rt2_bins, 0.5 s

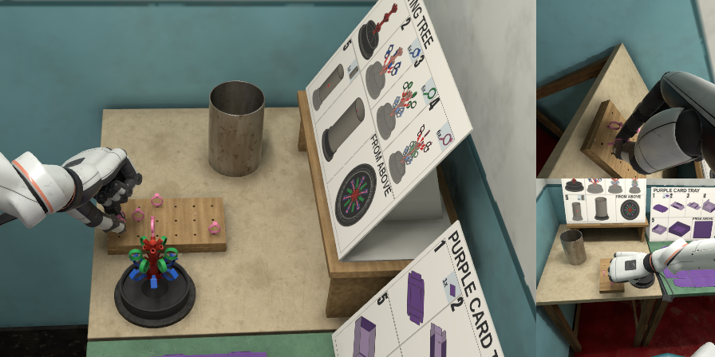R 553 43 67, 43 -16 -89, 51 86 10, 0, tips 22 59 176, 24 74 178, 9 62 100, -14 57 89, -30 56 80. Base. Camera 134 -906 1157, 44 57 -69, 83 -56 6

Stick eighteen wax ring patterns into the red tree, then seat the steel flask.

0 139 120 173 140 150 144 255 128 129 127 128 127 128 128 128 123 128 129 123 127 129 124 128 128 128
